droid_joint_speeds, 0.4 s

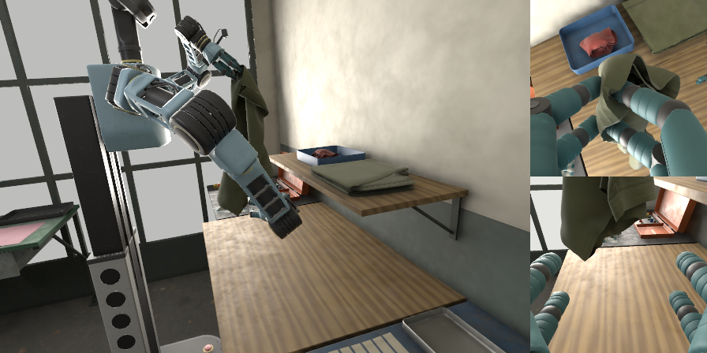R joints 67 58 -124 81 18 63 121, 398 -174 281, 8 99 -14, 100 -9 0, 90, tips 19 -53 131, 19 53 131, -19 53 131, -19 -52 131. L joints 112 43 -59 132 89 -102 150, 386 92 699, 69 -16 -71, -40 -90 -18, 0, tips 18 -2 129, 19 -17 131, -19 -20 129, -19 -5 127. Torso joints 892. Base. Camera 189 -990 589, 24 94 -25, 96 -27 -8

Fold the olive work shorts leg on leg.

[0.00, 0.00, 0.00, 0.00, 0.00, 0.00, 0.00, 0.19, 0.000, 0.000, 0.000, 0.000, 0.000, 0.000, 0.000, 0.000, 0.000, 0.000, 0.000, 0.000, 0.00, 0.00, 0.00, 0.00, 0.00, 0.00, 0.00, 1.00, 0.000, 0.000, 0.000, 0.000, 0.000, 0.000, 0.000, 0.000, 0.000, 0.000, 0.000, 0.000, 0.000, 0.000, 0.000, 0.000]
